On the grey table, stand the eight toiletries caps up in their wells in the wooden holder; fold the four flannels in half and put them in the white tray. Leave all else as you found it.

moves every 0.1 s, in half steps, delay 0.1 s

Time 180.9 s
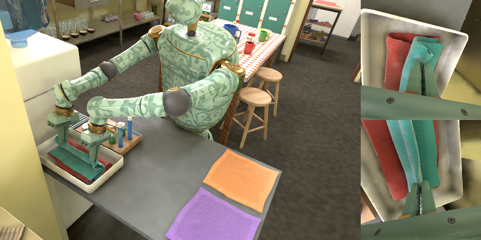C536 R401687456488597479451476416005e431643536 L438687435488597480451476416004e511609427

R520530531507498495500 L520530531507498495500
R520528531507498495500 L520528531507500495500
R514522527507500495500 L516522526508500497500
R511514519 L512514521506500498500
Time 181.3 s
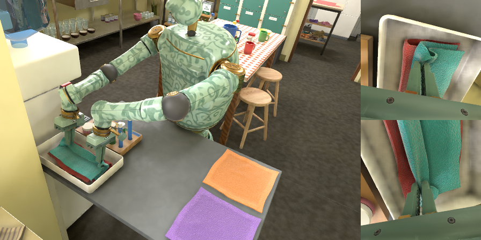C536 R405694463491598484451481415005e430648541 L442694441491598484450482415004e510613427

R508508510504500499500 L509508512
hold
hold
hold
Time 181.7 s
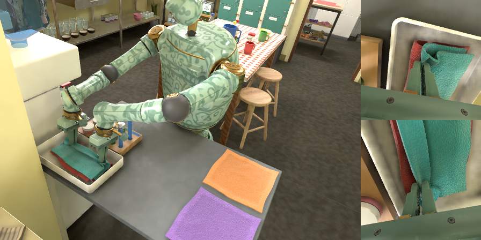C536 R406696465492599486450484415005e430649542 L444696444492599486450484415004e511614427

R497490499498500501500 L499492496
R493480494 L497480491
R491466488497500503500 L493466488498500501500
R490458484497500503500 L490458484496500501500
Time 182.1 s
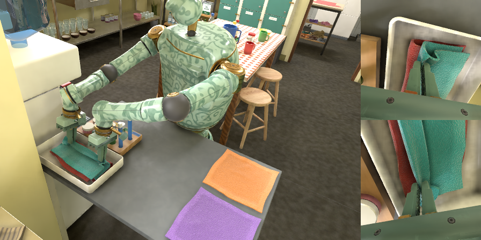C536 R405693464492599485451483415005e430648542 L443693442492599486450484415004e511613427

R489454483496502501500 L489454481494500502500
R488456479494502502500 L488454479494500502500
R487458475493500505500 L487458475494500502500
R483458472493500505500 L483460472493500505500
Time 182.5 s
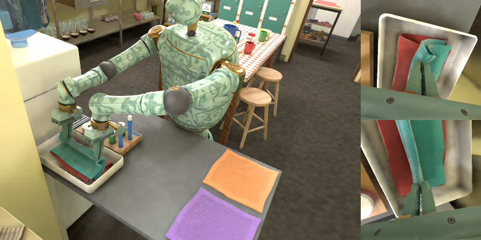C536 R403684460490598482450479416005e429644539 L440684438490598482450480416004e511607426

R481462473491500505500 L483462470491500505500
R483464470491500505500 L482462468491500505500
R483464470491500505500 L483462470491498505500
R482462468491500505500 L483464470491498505500
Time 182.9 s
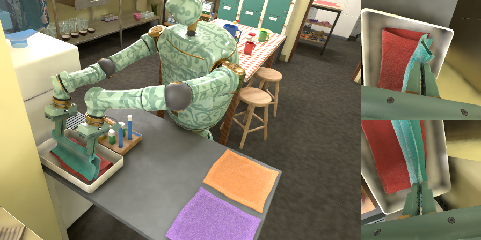C536 R399676454486596476451473417005e429638535 L436676432487596477451473417004e511603427

R482462468492500507500 L482464468489500506500
R482464468490500508500 L481464466489500506500
R482466468491500505500 L481464466489500506500
R481468471493500505500 L482466468491500505500
